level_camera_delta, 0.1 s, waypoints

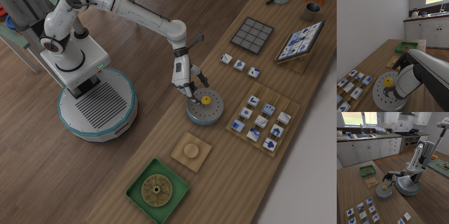R 127 928 508, 62 72 -30, -43 -1 -90, 51, tips 21 17 177, 21 116 178, 9 62 106, -14 57 93, -30 56 82. Camera 1092, -3 91 41, 100 3 0

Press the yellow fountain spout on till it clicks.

R461462519500500500501t500499500i500500500m500500500r500500500l500499503
